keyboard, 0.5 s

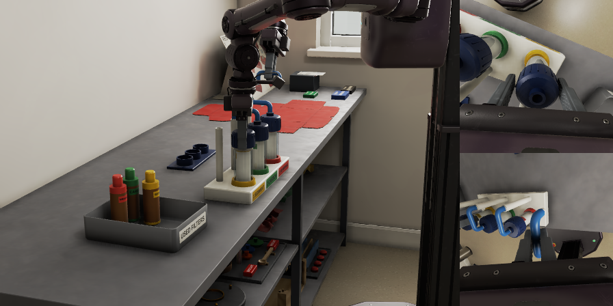R 109 330 1985, -15 91 -38, 32 41 85, 11. L 27 436 1659, 0 100 0, -6 0 -100, 65. Base. Camera 582, 0 27 96, 100 1 0

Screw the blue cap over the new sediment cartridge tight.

R> x11 L> s1 e1 x17
